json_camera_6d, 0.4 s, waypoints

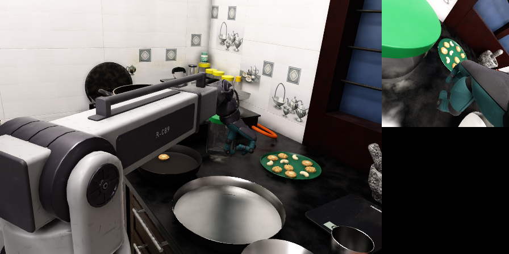R 154 96 998, -16 96 24, 96 9 28, 8, tips 17 28 104, 18 67 105, 6 36 87, -9 32 78, -18 32 71. Base. Camera 1319, 5 -93 -35
{"arm": {"position": [0.154, 0.096, 0.998], "rotation": [-0.248, -0.276, 0.929, 0.956, 0.087, 0.281], "gripper": 0.008, "thumb": [0.017, 0.028, 0.104], "index": [0.018, 0.067, 0.105], "middle": [0.006, 0.036, 0.087], "ring": [-0.009, 0.032, 0.078], "little": [-0.018, 0.032, 0.071]}, "base": [0.000, 0.000, 0.000]}

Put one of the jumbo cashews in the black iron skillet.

{"arm": {"position": [0.320, 0.127, 0.990], "rotation": [-0.324, -0.323, 0.889, 0.928, 0.076, 0.365], "gripper": 0.008, "thumb": [0.017, 0.029, 0.105], "index": [0.017, 0.067, 0.106], "middle": [0.006, 0.036, 0.087], "ring": [-0.009, 0.032, 0.078], "little": [-0.018, 0.032, 0.071]}, "base": [0.000, 0.000, 0.000]}
